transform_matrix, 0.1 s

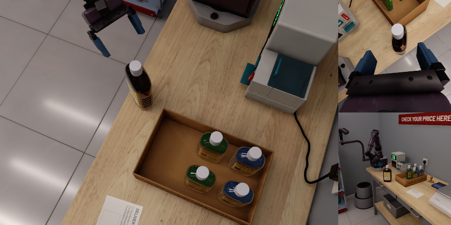R 386 -161 217, 35 67 -65, 88 -48 -2, 94. Camera 750 132 897, -32 -15 -94, -40 92 -1
matrix: 0.328 0.878 0.349 0.386 0.566 -0.479 0.671 -0.161 0.756 -0.023 -0.654 0.217; gripper: 0.094

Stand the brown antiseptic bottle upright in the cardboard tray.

matrix: 0.327 0.852 0.409 0.379 0.528 -0.524 0.669 -0.184 0.784 -0.003 -0.621 0.204
